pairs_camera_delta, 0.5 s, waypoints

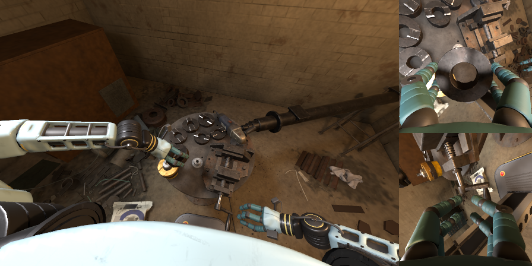R 173 325 528, -78 17 60, 45 82 35, 15, tips 18 -13 131, 19 18 132, -19 17 131, -19 -15 131. L -99 92 565, 48 39 78, 71 34 -61, 89, tips 19 50 131, 19 -55 131, -19 -54 132, -19 50 132. Base. Head 9 54. Camera 1472, 0 -59 -81

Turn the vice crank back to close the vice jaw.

R: position x=-12 y=+51 z=+9 rotation rx=+9.0 ry=+5.4 rz=-15.0 grip=-9 thumb thumb_x=+0 thumb_y=+2 thumb_z=+0 index index_x=+0 index_y=-7 index_z=-1 middle middle_x=+0 middle_y=-6 middle_z=+0 ring ring_x=+0 ring_y=+5 ring_z=+0 | L: position x=-54 y=+7 z=+7 rotation rx=+4.6 ry=-14.4 rz=+7.9 grip=-15 thumb thumb_x=-1 thumb_y=-29 thumb_z=-2 index index_x=+1 index_y=+50 index_z=-6 middle middle_x=+1 middle_y=+49 middle_z=-6 ring ring_x=+1 ring_y=-44 ring_z=-7 | base forward=+0 left=+0 turn_left=+0.0
